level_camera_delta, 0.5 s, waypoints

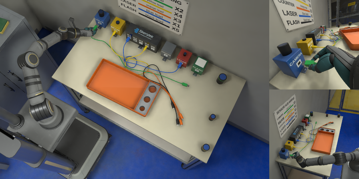R -307 1566 979, 42 56 72, 86 0 -51, 3, tips 10 28 105, 13 50 105, 5 38 53. Base. Camera 1619, -3 94 34, 100 3 0

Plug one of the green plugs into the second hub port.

R497474488501499501497t508528487i504474486m500499501 B500500500
